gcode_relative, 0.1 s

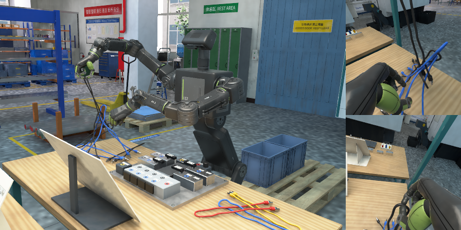R 541 -352 408, 12 32 -94, 93 -38 -1, 0, tips 18 36 106, 19 52 108, 6 45 63, -10 43 56, -22 41 51. L 427 -244 180, -20 -48 -86, -92 40 -1, 14, tips 15 -26 124, 15 -67 125, 6 -44 74, -10 -40 66, -21 -39 59. Base. Camera 1358 1113 612, -69 -69 -23, -71 70 3

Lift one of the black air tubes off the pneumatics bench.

T2 G91 G1 X-1.5 Y-0.1 Z1.9 A2.2 B-1.1 C-3.0 S13.6
